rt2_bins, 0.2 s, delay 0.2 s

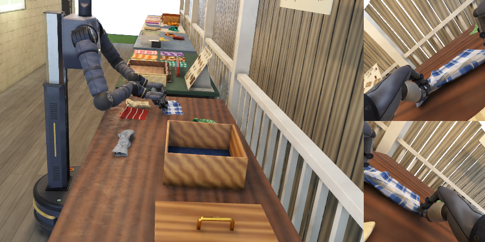R 496 -96 31, 50 -2 -87, 87 -4 50, 0, tips 15 41 125, 24 46 124, 7 51 126, -10 43 56, -22 41 51. L 504 103 31, 49 -2 -87, -87 4 -49, 0, tips 15 -39 125, 24 -52 125, 6 -50 126, -11 -43 56, -22 -42 51. Base. Camera 325 -2143 686, 13 93 -33, 99 -11 8

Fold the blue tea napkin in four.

0 128 128 128 128 128 128 255 128 128 128 128 128 128 128 128 128 128 128 128 128 128 128 128 128 128 128 128 128 255 128 128 128 128 128 128 128 128 128 128 128 128 128 128 128 128 128 128
